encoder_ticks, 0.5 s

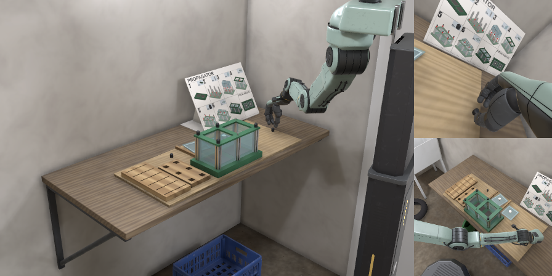R joints 55 44 44 15 -54 -26, 563 -585 919, 0 0 -100, 82 -57 0, 24, tips 20 35 149, 31 77 150, 8 77 150, -13 49 80. Torso joints 750. Base. Camera -345 1640 1913, 46 -79 -41, -86 -50 0
2674,2546,2552,2219,1436,1756,24,20,35,149,31,77,150,8,77,150,-13,49,80,750,0,0,2048

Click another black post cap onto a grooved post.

2674,2543,2545,2220,1449,1753,23,20,35,149,31,77,149,8,77,150,-13,49,79,750,0,0,2048
